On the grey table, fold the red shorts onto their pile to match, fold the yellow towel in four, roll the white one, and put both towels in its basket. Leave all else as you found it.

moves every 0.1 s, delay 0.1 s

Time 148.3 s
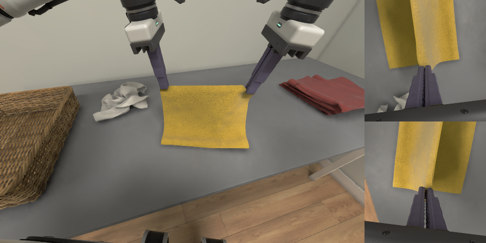C546 R549558333487599509509493599004e604505269 L485558340515599507491508401002e414511296 E506546

R503520523 L502520524
R503520523 L502520524e512506506
R503520523 L502520524
R503520523502500500500 L502519524
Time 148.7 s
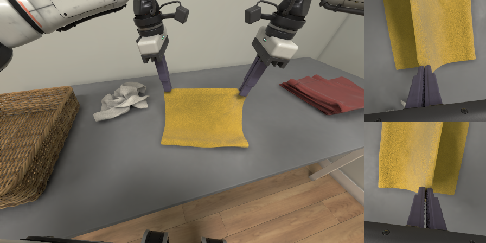C546 R550567343487599509509493599004e600509275 L487567350515599507491508401002e419515299 E506546

R502520523503500499500 L502520524502500500500
R502520523504501499500 L502520524504500500500
R503520523504501500500 L502520525504499500500
R503521522504500500500 L502521524504499500500
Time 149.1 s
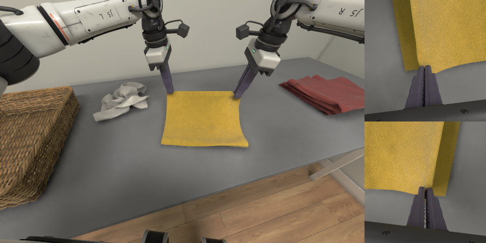C546 R551576353488599512509489599004e596514280 L488576361515598509491510401002e425520302 E506546

R503521522504500499500 L502522523505500500500
R502520520504500499500e492508507 L501521521505500500500
R502519518504500500500 L501519519504500500500
R502518515504500500500 L501517516503500500500
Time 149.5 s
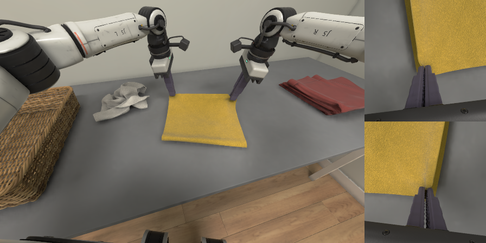C546 R552585363488598516509485598004e592520284 L489586371515598514491516402002e430525304 E506546

R502516513504500499500 L501515513503500500500
R501511510 L500511509503500500500
R501507506502501500500 L500508507
R501504503
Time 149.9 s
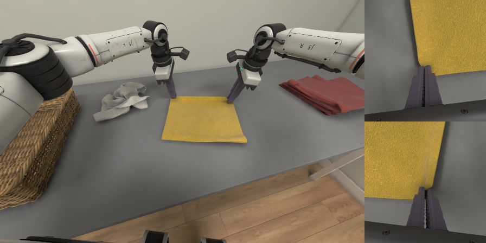C546 R553593368488597520508481598004e590524286 L489593376516597518491520402002e432529305 E506546

L500501501
hold
hold
R500501501 L499501501
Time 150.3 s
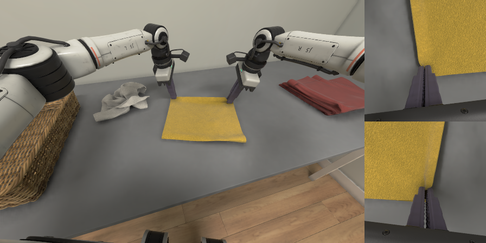C546 R553594369488597522509479597004e590524286 L489594377516597519491520403002e433530305 E506546

R500502500 L499503501
R500503500 L499503500501500500500
R501503500 L499502500
L499501500
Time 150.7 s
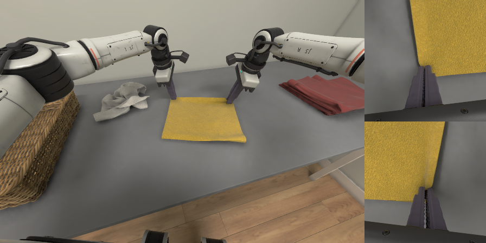C546 R553595369488597522509479597004e590525286 L489595377516597520491521403002e432530305 E506546

hold
hold
R500500501500500500506 L500501500499500500510
R500499501500500500522 L500500500499500501525
R500497501 L500498501
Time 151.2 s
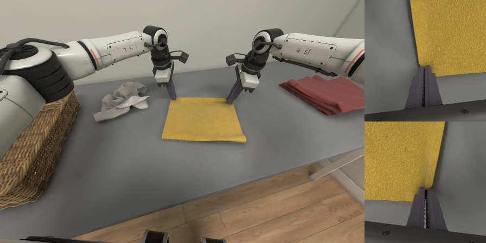C546 R553595369488597522509479597004e590525286 L489595377516597519491521403007e432531305 E506546

R500493502501499500530 L501494501500500500517
R499488502 L501488501
R500485501500500500514 L500484501500500500508
R500484500 L501483500
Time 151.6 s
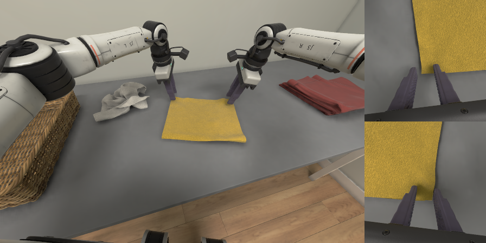C546 R553591370488597522509479597042e590524286 L489591378516597519491521403042e433529305 E506546

R499484499500500500505 L501484498500500500505
R499484497 L500484497
R499485497 L499485497
R500488497 L500488497
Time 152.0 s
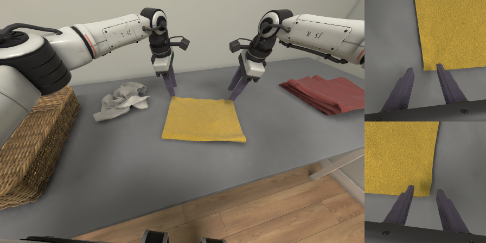C546 R553584369488597522509479597047e590521285 L489584377516597519491521403047e434526305 E506546

R500490497500500500503 L500490497500500500503
R500492497 L500493497
R500495498 L500495498
R500498499
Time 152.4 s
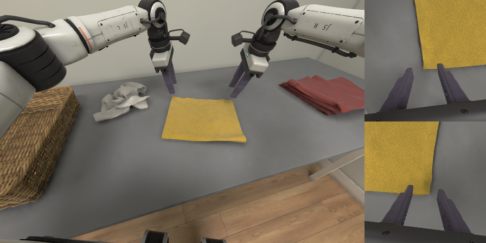C546 R553580368488597522509479597050e590518284 L489580376516597519491521403050e433523304 E506546

hold
hold
R502499493500503501500 L501499499501503501500
R503497486501506501503 L503498499501506502503
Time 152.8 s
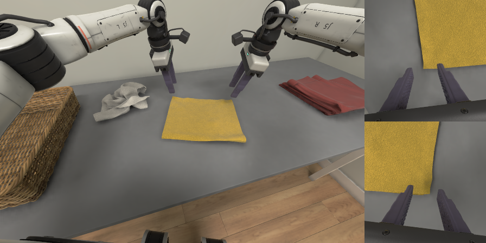C546 R553579367488597522509479597050e590518284 L489580376516597519490521403050e433523304 E506546

R504496479502509501500 L505496499502508503500
R505496474502512502506e526488479 L507496499503511504506
R506495469502514503500 L508497498503514505500
R505495466502516503500 L509497498503515505500
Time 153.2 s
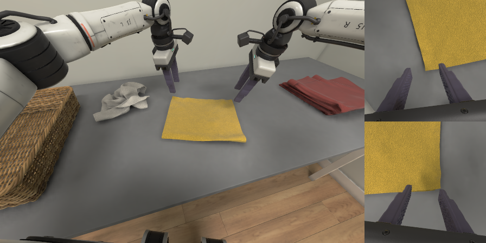C546 R555577357490596527525476594056e600514277 L492578375514597520475523406056e435522304 E506546

R503497467503517503500 L510497498504516505500
R500497469503517503504 L511498498504516506503
R497498473502516503500 L511499498503516506500
R494499478502516503500 L511500498502516505500
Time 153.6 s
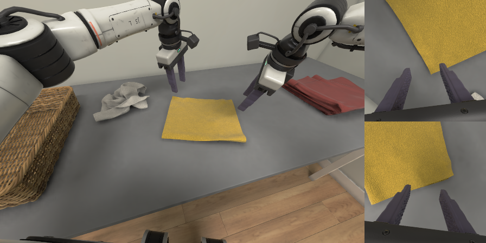C546 R556576343493593535549473583060e611510266 L496577374510597523451525417059e438521304 E506546

R490499484502517504500e499490495 L511500499502516505500
R487500488502517504500 L512500499503516505500
R484501490502516504500 L513501498503516505500
R483502490502516505500 L514502498502516506503
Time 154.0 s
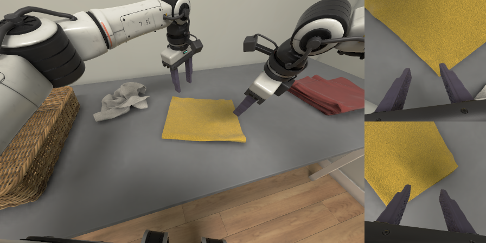C546 R550576336498592540572473564060e611506263 L502577373508597524427522435059e445521303 E506546

R482503490502517505500 L514503499501516506500
R481504490502516505500 L515504499502516506500
R479505490502516506500 L515506499502515506500
R479506489503516507503 L515506498502515506500
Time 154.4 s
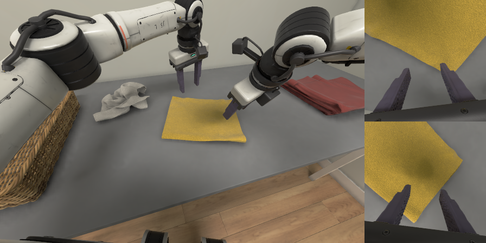C546 R542577332501590543586477545060e607503266 L508579373506597525413517453062e451522303 E506546

R480507489503516507500e485493508 L515507499501516505500
R479508489502516507500e483493509 L515507499501516505500
R478509489502515507500e481496511 L515509499501516505500
R478510489502515507500e480497512 L515510499502516505500
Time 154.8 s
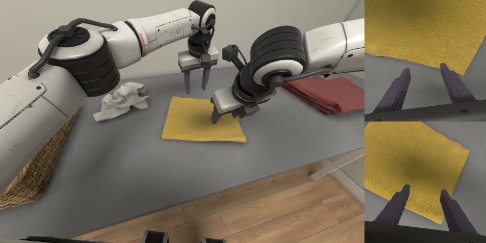C546 R533580327503589546597485522063e600500270 L515582372503597525403510476062e460524301 E506546

R479511490502514507500 L514510499502515505500
R480511492502513506500 L512511499501514504500
R481514495502512506500 L510515499500512503500
R482516498502510505500 L507517500500510503500
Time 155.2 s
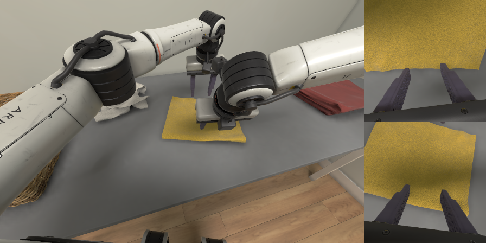C546 R524585323505587548600495500063e591500275 L520587372503597526400503499062e467527299 E506546

R486515500502507504500 L506515500501507502500
R490511500501504503500 L505511500501505501500
R495506500500502502500 L502506500500503501500
hold
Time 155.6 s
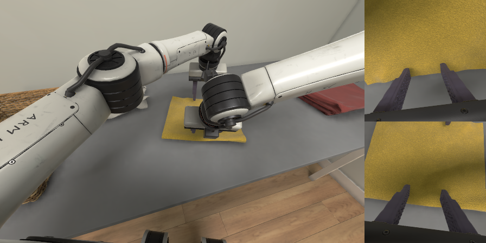C546 R518591323505587550600500491063e584503280 L523593372503597526400500509062e470531298 E506546

R500500500
hold
hold
R500501500 L500501501
R500503501 L500503501
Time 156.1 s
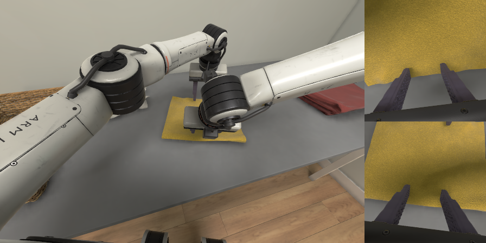C546 R518591323504587550600501490063e583503281 L523593372502597526400500510062e471531298 E506546

R500506501 L501505501
R500507501 L501505501
R500506501 L501505501
R499505501500500499500 L501505502
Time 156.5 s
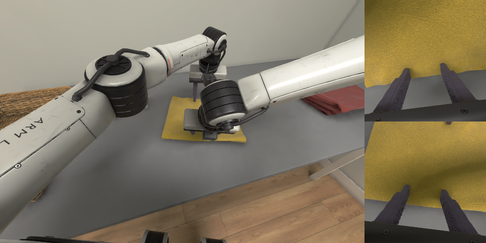C546 R518594323504587550600500490063e583504281 L523595372502597526400500510062e473532298 E506546

R499504501 L500503502500499499500
R500503500 L500502501
R500502500500499500497
hold
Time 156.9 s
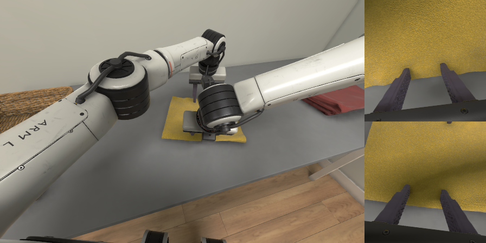C546 R518596323505587550600500491063e582505282 L523596373503597526400501509062e474533297 E506546

hold
R500500500500500500496
hold
R500500500500500500503
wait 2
L501501500
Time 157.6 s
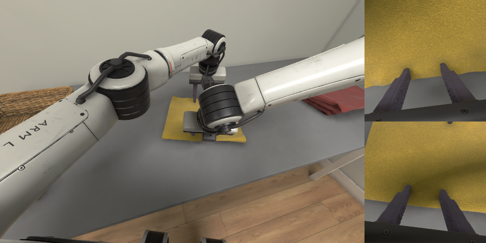C546 R518596323505587550600500491059e582505282 L523596373503597526400501509062e474533297 E506546

R500501501 L501502500
R500502501 L500502500
R500503501 L500502501
L500502501
